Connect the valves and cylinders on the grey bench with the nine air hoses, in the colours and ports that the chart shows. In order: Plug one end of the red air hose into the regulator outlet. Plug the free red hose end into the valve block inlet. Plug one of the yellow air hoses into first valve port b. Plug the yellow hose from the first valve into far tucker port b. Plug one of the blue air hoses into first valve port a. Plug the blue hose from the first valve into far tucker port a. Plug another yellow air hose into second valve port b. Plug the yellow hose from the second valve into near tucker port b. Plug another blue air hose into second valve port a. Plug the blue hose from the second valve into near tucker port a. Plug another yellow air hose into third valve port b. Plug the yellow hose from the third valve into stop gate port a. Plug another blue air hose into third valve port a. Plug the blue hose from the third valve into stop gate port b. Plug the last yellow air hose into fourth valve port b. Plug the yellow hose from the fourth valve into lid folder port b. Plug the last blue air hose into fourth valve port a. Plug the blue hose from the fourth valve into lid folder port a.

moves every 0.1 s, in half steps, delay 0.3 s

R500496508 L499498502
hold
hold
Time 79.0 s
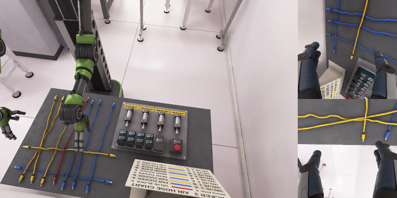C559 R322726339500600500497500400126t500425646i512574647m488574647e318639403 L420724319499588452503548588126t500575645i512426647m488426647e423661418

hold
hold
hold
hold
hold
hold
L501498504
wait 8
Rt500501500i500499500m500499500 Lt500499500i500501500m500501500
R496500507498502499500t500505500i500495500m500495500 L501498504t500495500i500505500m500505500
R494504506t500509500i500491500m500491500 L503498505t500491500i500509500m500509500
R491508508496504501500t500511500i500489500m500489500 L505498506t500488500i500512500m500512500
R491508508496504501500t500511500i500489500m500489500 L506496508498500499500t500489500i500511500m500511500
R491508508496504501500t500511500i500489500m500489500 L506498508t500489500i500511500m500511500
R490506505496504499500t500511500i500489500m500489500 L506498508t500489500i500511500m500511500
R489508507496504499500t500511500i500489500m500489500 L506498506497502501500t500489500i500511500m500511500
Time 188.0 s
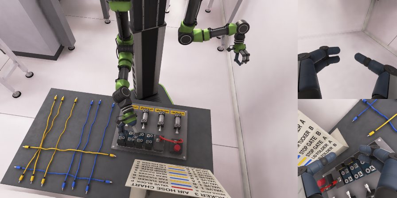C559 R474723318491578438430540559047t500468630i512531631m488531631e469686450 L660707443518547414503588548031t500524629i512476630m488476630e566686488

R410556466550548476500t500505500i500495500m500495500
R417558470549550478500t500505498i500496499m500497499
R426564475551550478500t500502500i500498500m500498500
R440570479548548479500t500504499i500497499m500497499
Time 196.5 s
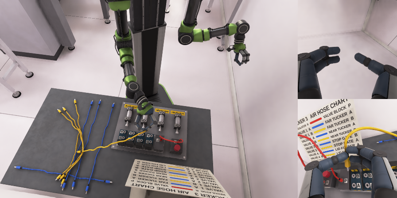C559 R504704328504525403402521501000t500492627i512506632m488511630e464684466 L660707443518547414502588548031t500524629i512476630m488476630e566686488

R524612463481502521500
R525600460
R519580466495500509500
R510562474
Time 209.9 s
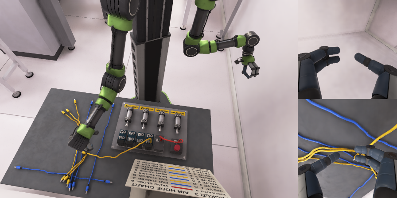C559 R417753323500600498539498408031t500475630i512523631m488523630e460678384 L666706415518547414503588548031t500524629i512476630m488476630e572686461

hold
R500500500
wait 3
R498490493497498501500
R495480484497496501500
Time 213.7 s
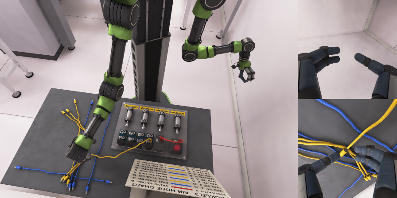C559 R415757310500600497547498412031t500475630i512523631m488523630e457684374 L666718415518547414503588548031t500524629i512476630m488476630e572697461

R515508498493532487500
R521510498491546482500
R524512497489552480500
R526512498488552477500
R526512496486550477500
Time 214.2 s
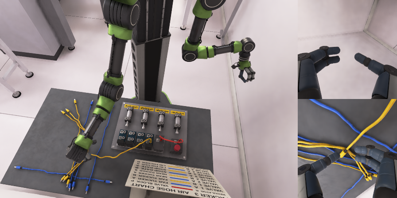C559 R416757310503600495538495408031t500475630i512523631m488523630e455684373 L666718415518547414503588548031t500524629i512476630m488476630e572697461

R521516498489542480500
R515520500493534487500
R506518502498520493500
Rt500504500i500496500m500496500
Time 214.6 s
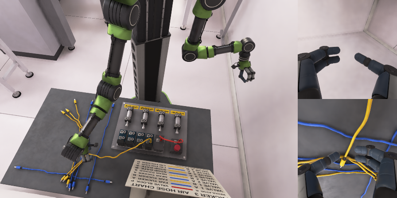C559 R421760308512598487509486401031t500475630i512523631m488523630e453684374 L666718415518547414503588548031t500524629i512476630m488476630e572697461

Rt500505500i500495500m500495500
Rt500505500i500495500
Rt500505500i500495500m500495500
Rt500505500i500495500m500495500
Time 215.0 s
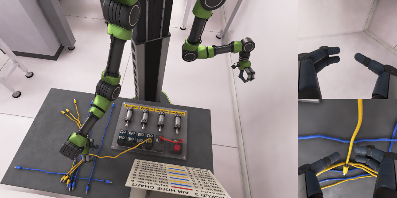C559 R422763308515598484497484401028t500477630i512522631m488522630e452683374 L666718415518547414503588548031t500524629i512476630m488476630e572697461

Rt500505500i500495500m500495500
Rt500505500i500495500m500495500
Rt500505500i500495500m500495500
Rt500505500i500495500m500495500
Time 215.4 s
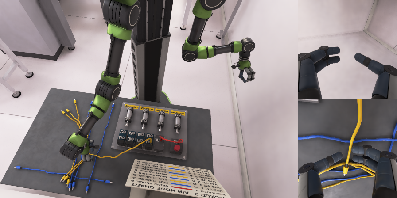C559 R422763308515598484497484401016t500483629i512516631m488516630e452683374 L666718415518547414503588548031t500524629i512476630m488476630e572697461

Rt500505500i500495500m500495500
Rt500505500i500495500m500495500
Rt500505500i500495500m500495500
Rt500505500i500494500m500495500
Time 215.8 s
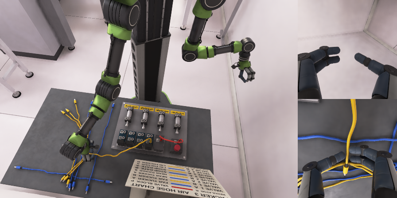C559 R422763308515598484497484401005t500489629i512511631m488511631e452683374 L666718415518547414503588548031t500524629i512476630m488476630e572697461

Rt500506499i500494499m500495500
Rt500501499i500493499m500494500
Ri500497498m500493499
Rt500509494i500493495m500494496
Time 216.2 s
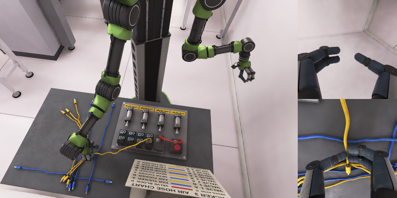C559 R422762308515598484497484401000t500492631i512507632m488507632e452683374 L666718415518547414503588548031t500524629i512476630m488476630e572697461

Rt500516489i500490493m500491493
R502496501t500521485i500486490m500488490
R501490503498490499500
R501482503496476501500t500518486
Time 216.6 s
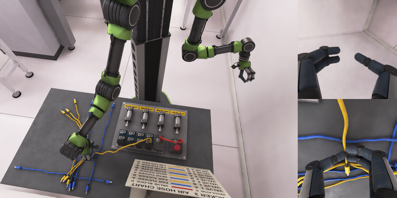C559 R422762308515598484497484401000t500491631i512505632m488504632e452683374 L666718415518547414503588548031t500524629i512476630m488476630e572697461

R499468502493450502500
R499456502491430503500
R499446502492418506500
R499444502494422506500
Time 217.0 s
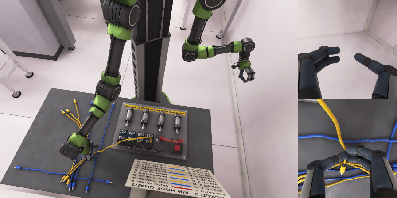C559 R422761308516597484504483402000t500493630i512505632m488505631e453684375 L666718415518547414503588548031t500524629i512476630m488476630e572697461

R501458503496444505500
R501476503
hold
R499496502500496500500
